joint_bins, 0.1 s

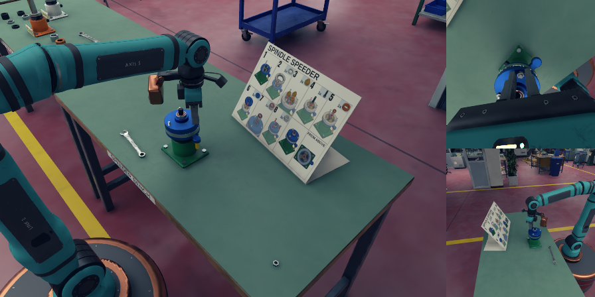R joints -9 -10 112 0 78 -141, 542 76 156, 0 0 -100, -50 -87 0, 19. Camera 118 -678 789, 43 61 -66, 82 -58 -1

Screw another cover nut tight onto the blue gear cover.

128 128 128 128 128 128 44
